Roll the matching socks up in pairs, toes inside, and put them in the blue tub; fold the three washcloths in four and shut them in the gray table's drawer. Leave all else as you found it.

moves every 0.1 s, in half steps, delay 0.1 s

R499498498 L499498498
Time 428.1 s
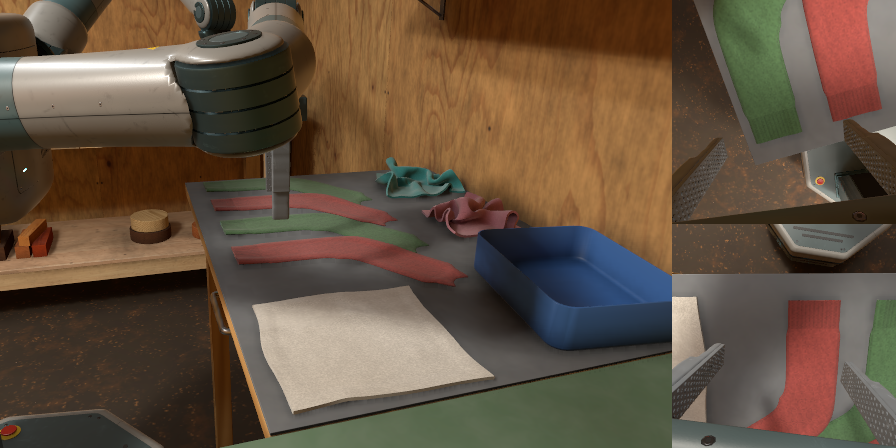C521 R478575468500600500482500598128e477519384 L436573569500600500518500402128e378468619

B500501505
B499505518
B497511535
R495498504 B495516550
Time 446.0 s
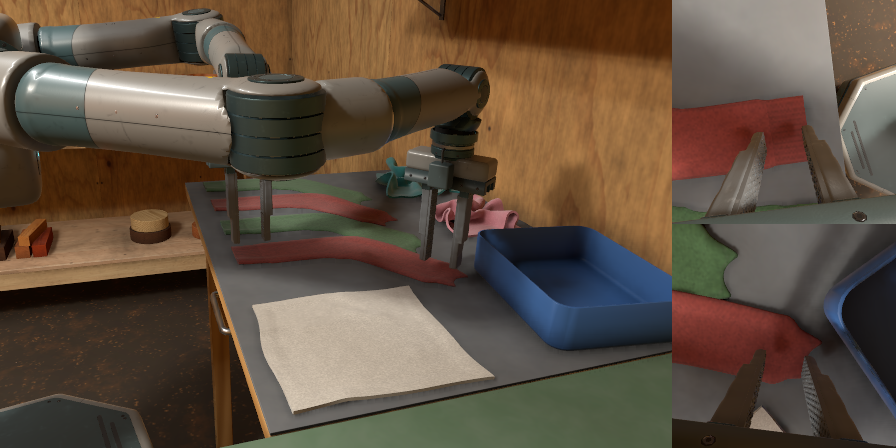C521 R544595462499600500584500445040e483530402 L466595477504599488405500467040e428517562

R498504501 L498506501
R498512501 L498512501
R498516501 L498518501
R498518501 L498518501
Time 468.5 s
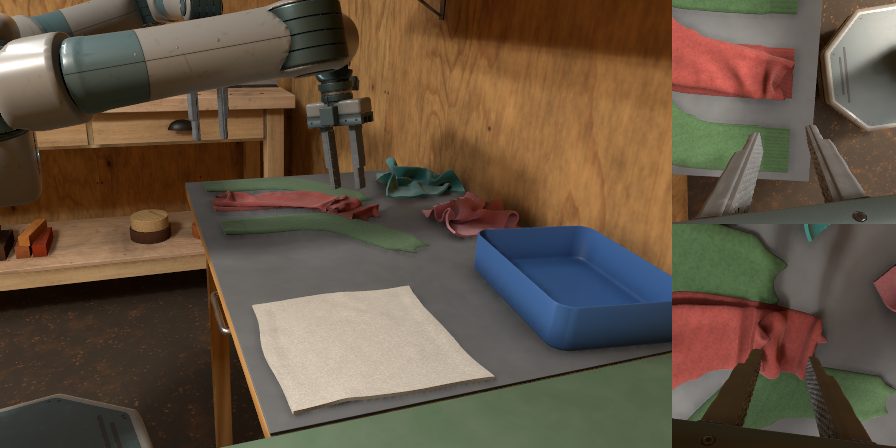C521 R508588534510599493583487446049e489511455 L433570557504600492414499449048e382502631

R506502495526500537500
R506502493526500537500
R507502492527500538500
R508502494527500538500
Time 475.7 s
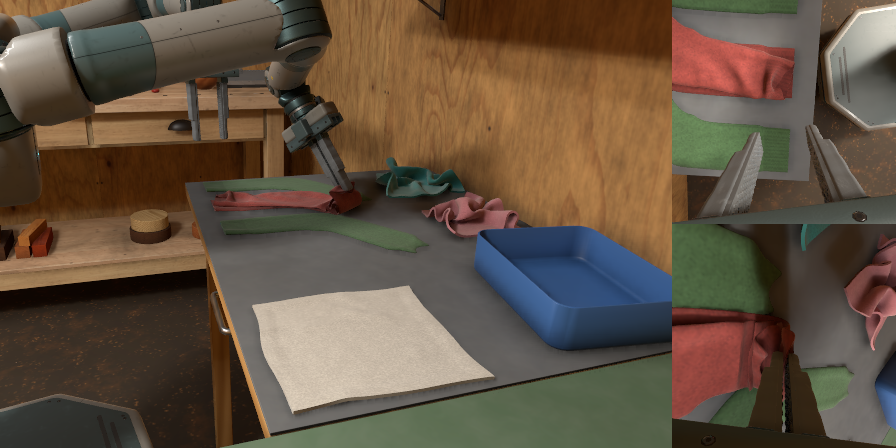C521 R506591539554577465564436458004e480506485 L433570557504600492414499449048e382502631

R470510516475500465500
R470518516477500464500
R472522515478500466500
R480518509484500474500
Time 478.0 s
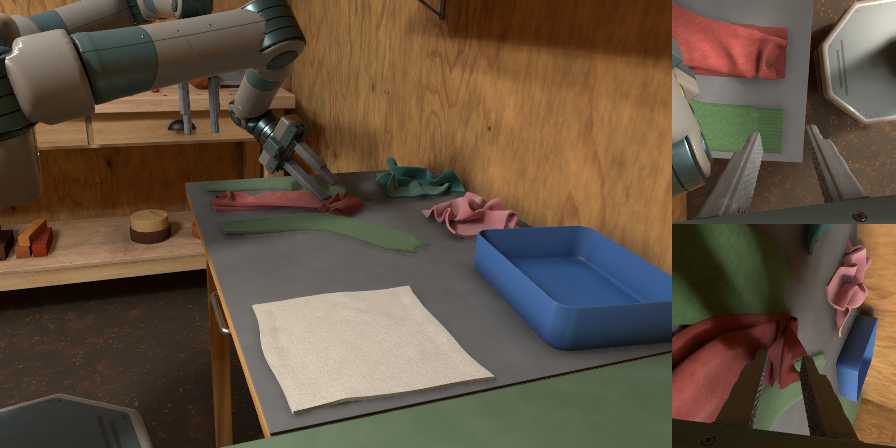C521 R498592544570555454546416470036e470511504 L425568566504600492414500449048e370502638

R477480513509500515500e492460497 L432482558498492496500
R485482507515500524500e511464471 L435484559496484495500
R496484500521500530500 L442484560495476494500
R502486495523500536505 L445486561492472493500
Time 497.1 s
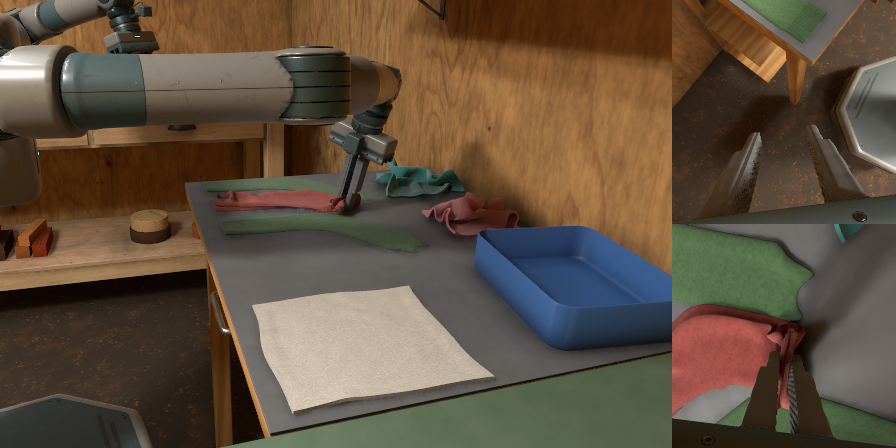C521 R506599539478597514581526447011e491526449 L387561611531594485458500409048e289522647

R501502497503500503495
R501502497501500502495
hold
hold
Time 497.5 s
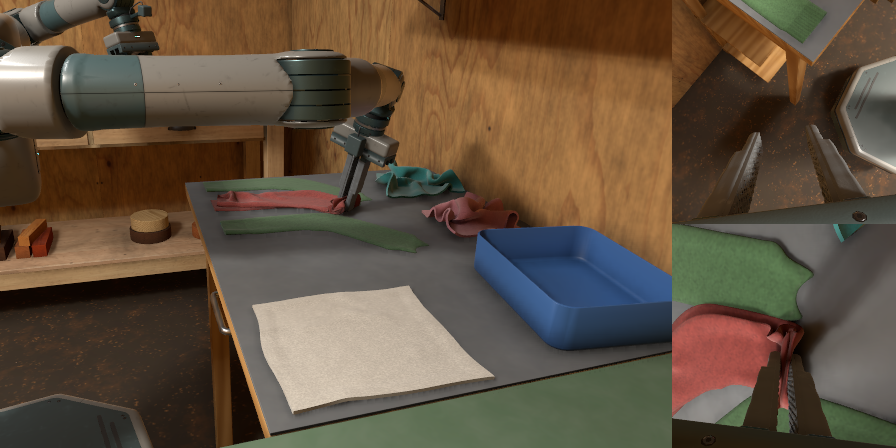C521 R506599539477596515580528447010e491526449 L387561611531594485458500409048e289522647

hold
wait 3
R497492499495500489500
R496482500487500477500
R492478502480500467500
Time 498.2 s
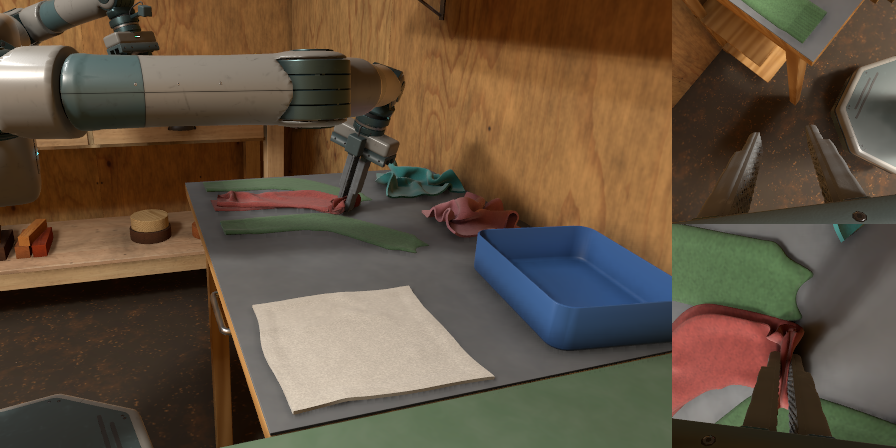C521 R506599539479597514581525447010e491525449 L388562611531594485458500409048e289522647

R491476504477500464500
R491482504477500464500
R491486504477500464500
R490488502477500464500
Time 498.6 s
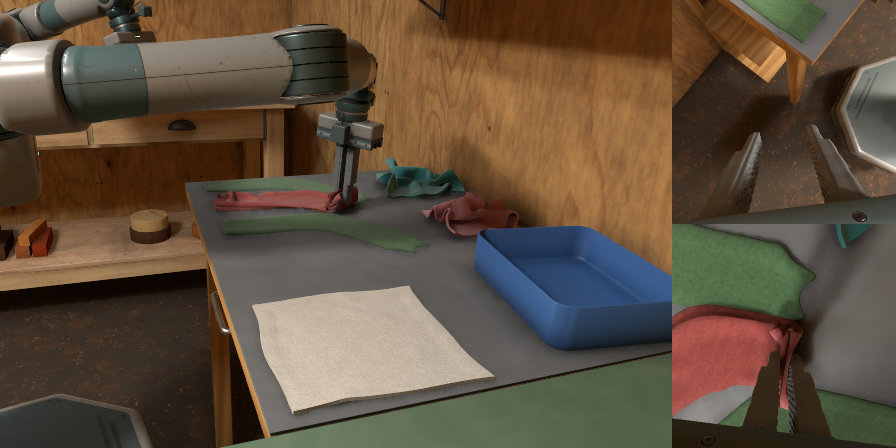C521 R505596539498600501584502445009e490517456 L387561611531594485458500409048e289522647

R490490502477498464500
R492488502477498464500
R491490504477498464500
R493490503477498464500
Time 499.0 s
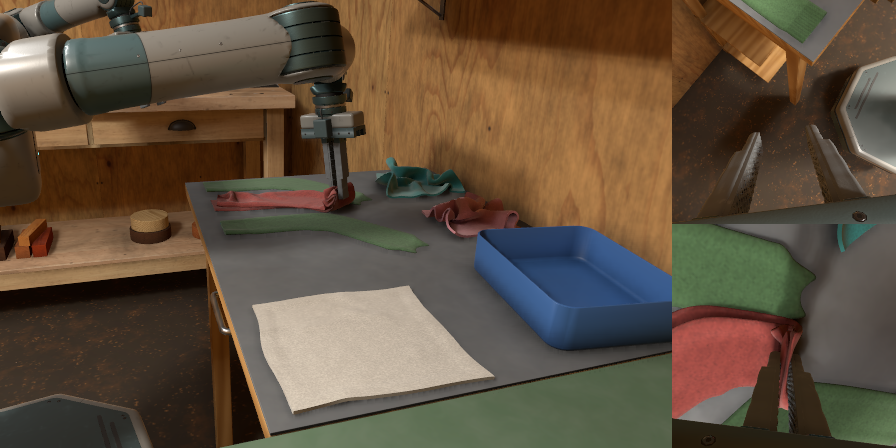C521 R503595540518598489582479447009e487511465 L387561611531594485458500409048e289521647

R491492504477498464500
R490494502477498464500e471476580
R488494503479498464500
R487496506479498464500
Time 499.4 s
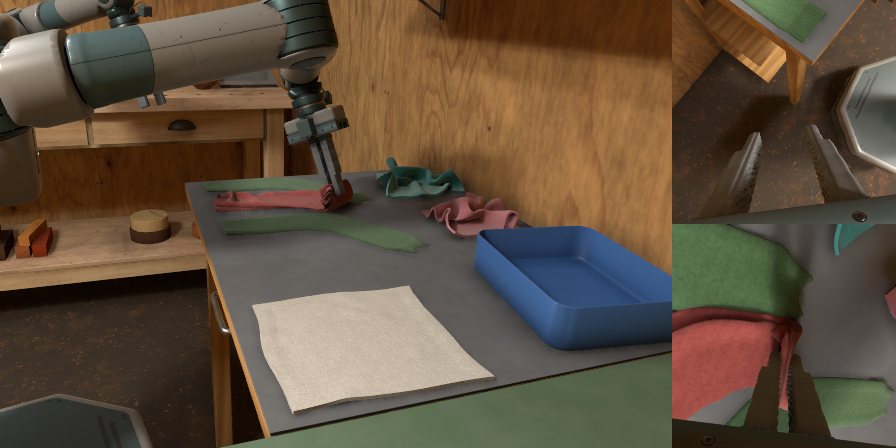C521 R502594541537590477576456452009e483506477 L387561611531594485458500409048e289521647

R487498506479496464500
R487500506479496464500
R487502506479496464500
R489504505479496464500
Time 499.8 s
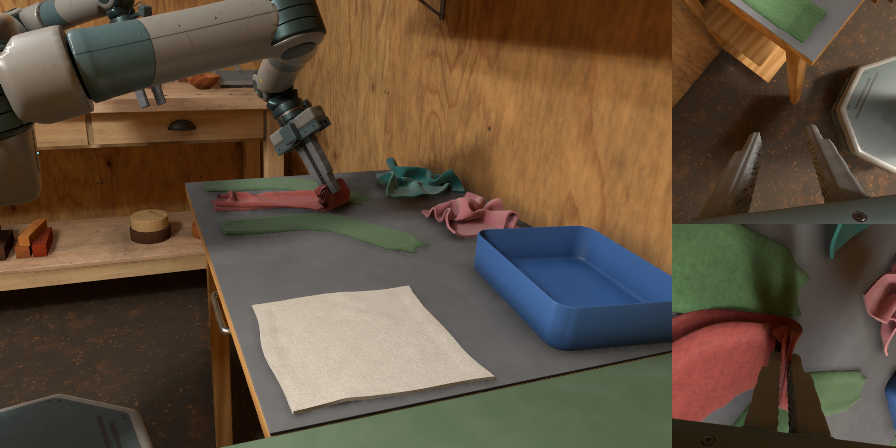C521 R500594543555577468566437460009e478506490 L387562611531594485458500409048e290521647

R488504503476496463500
R490506502478496462500
R490508502480498465500
R494506501486498475500
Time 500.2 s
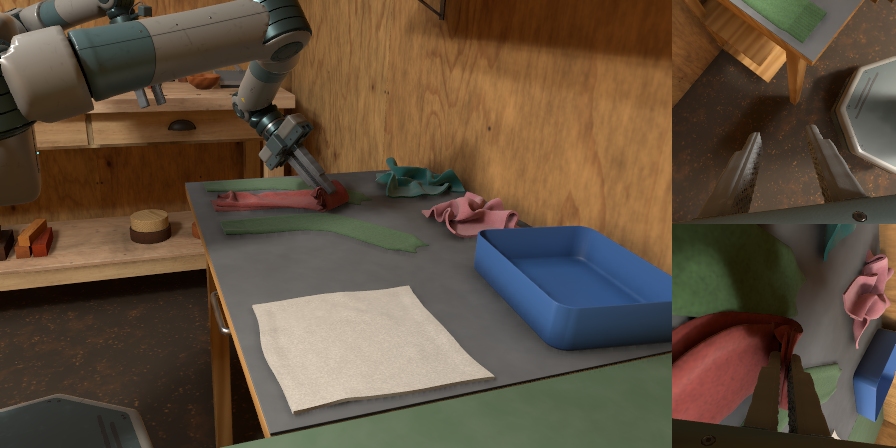C521 R498595544570560460552420470009e471509502 L387562611531594485458500409048e290521647

hold
hold
R499498498499500498500
R499498498499500498500
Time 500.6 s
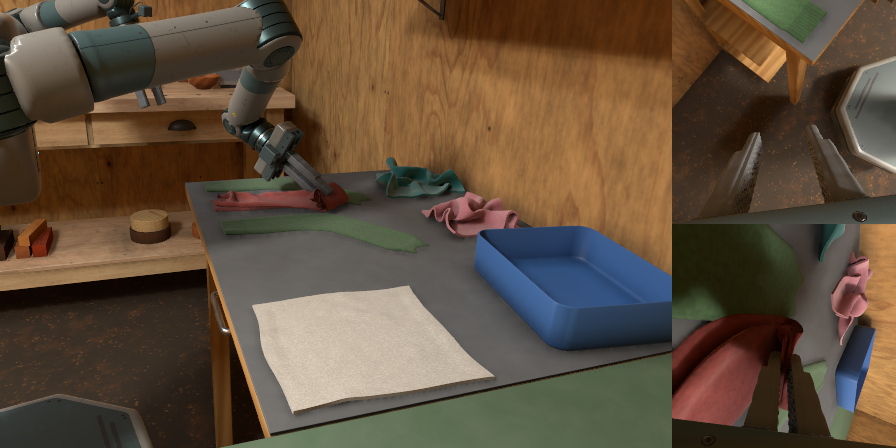C521 R498596544574552458546415474009e469511506 L387561611531594485458500409048e290521647

hold
hold
R501494497
R501494497500500500510
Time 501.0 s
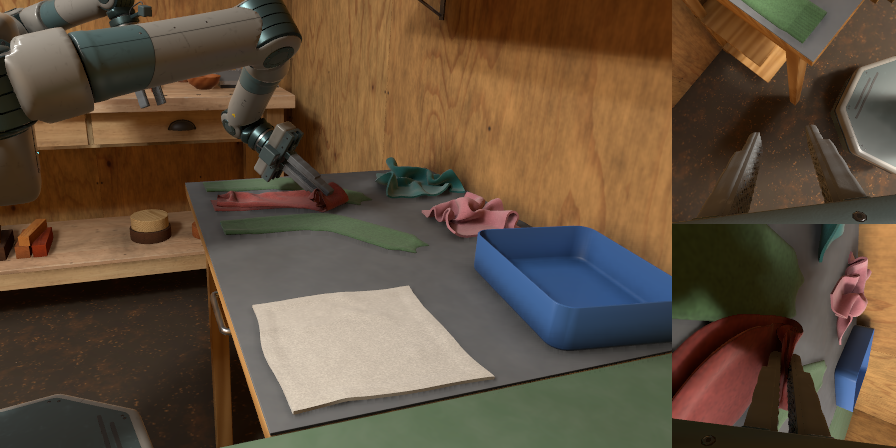C521 R498596544575552458545414475009e469511506 L387561611531594485458500409048e290521647

R501492497500500500508
R497494499
R494496501
R487498506
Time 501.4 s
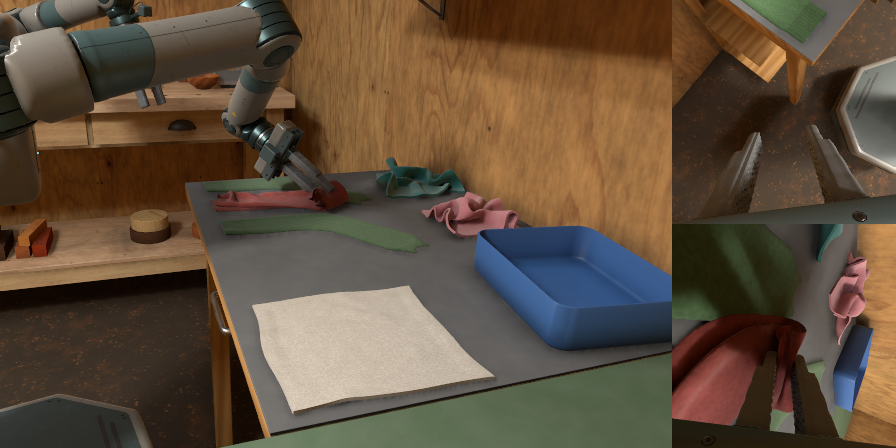C521 R498595544574552458545414475017e469511506 L387561611531594485458500409048e290521647

R480498509
R475498514
R472498515
R470498516501500502500
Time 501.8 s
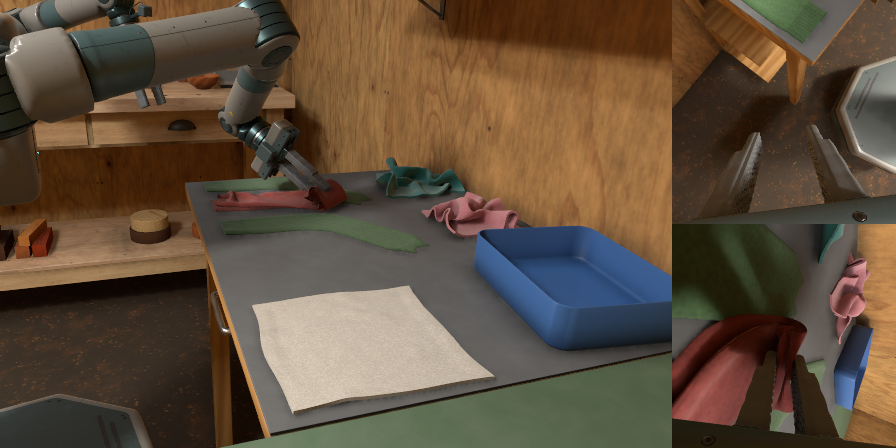C521 R495595546575552458545414475017e467511508 L387561611531594485458500409048e290521647

R470496516502500504500
R472494515503500503505
R472490515504500505500
R475490514
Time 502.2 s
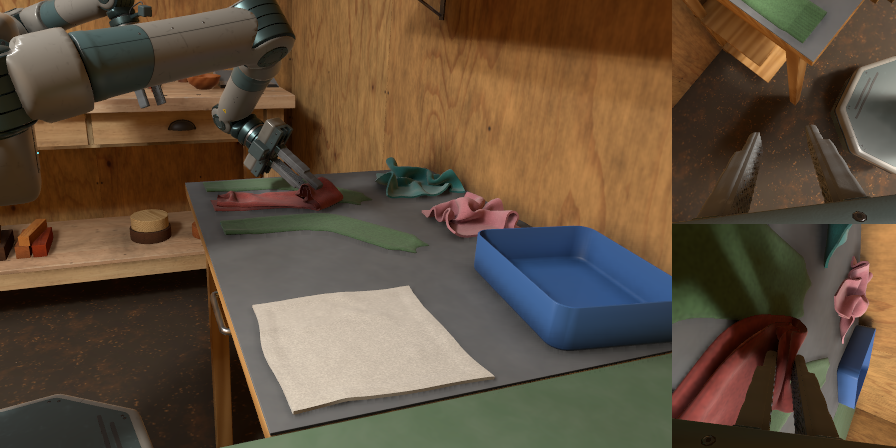C521 R490594549574553458546415474022e465511511 L387562611531594485458500409048e290521647

hold
hold
hold
hold
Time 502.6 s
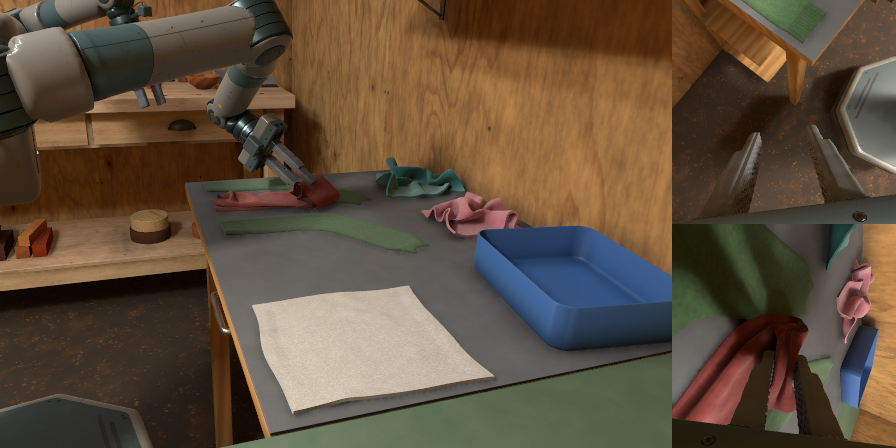C521 R488594551573555459547416473022e465511511 L387561611531594485458500409048e290521647

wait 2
R501496497500500500510
R503496497500500500519
R505492496
R501492497501500502508
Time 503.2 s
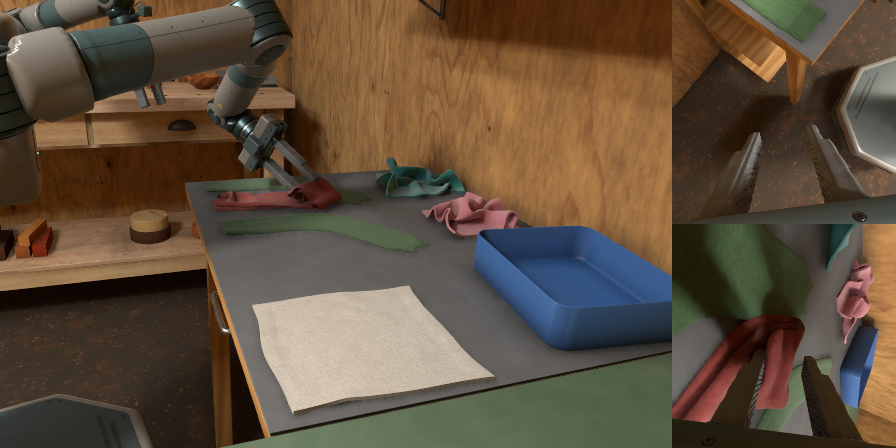C521 R488593551573554459547416473041e465510511 L387561611531594485458500409048e290521647

R489490505503498507500
R475490514509496514508
R469486519511494519500
R471486518513494523506
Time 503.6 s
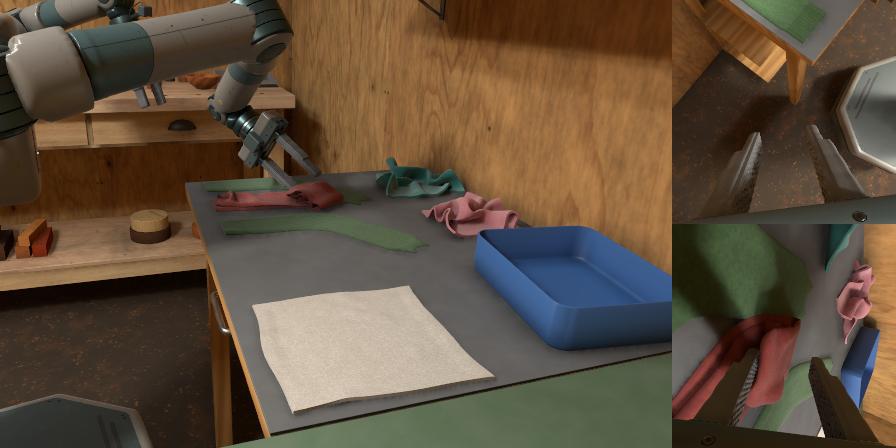C521 R486592552571559461551419472056e466508509 L387561611531594485458500409048e290521647

R479484512515494528500
R486482504518496534506
R494478501519496537500
R497474499519498537505
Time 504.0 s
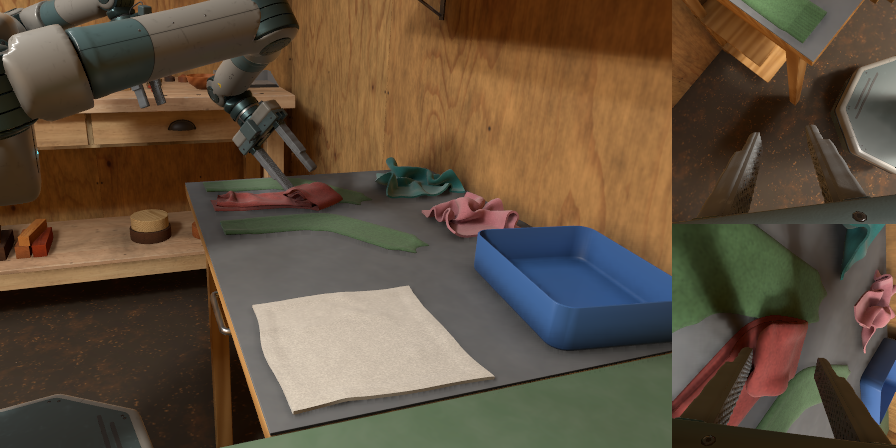C521 R483589554562572469564431467068e471505501 L387562611531594485458499409048e290521647

R499474498519498537500
R498476496518498538506
R498482496518498538500
R500488496519498537500
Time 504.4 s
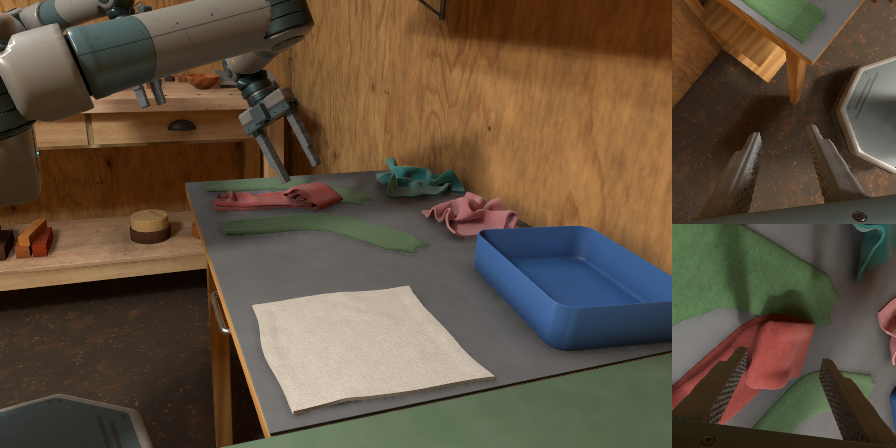C521 R483586554545587478578450462079e477503489 L387561611531594485458500409048e290521647

R501494493519500537500
R502498490520502539506
R505500487519504537500
R509502481519504537500
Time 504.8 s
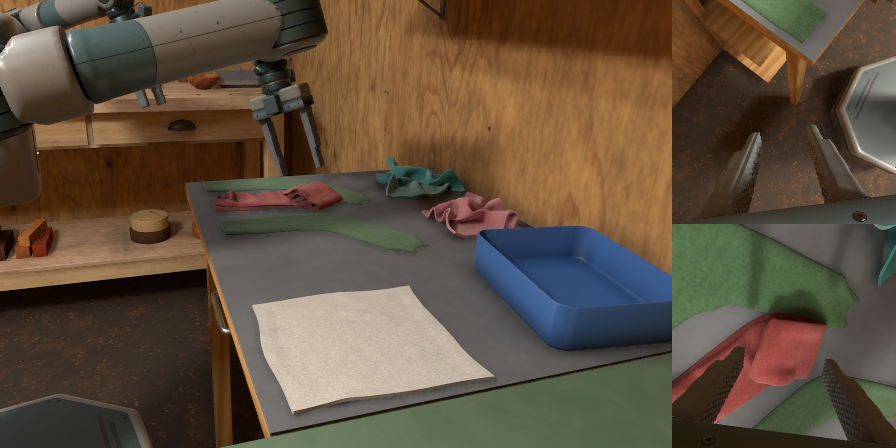C521 R483585553525596488586472458085e483506478 L387561611531594485458500409048e289521647

R511504477519506537500
R514506474519506537505
R515510471519506537500e525542425
R518512472520506535500e522544428
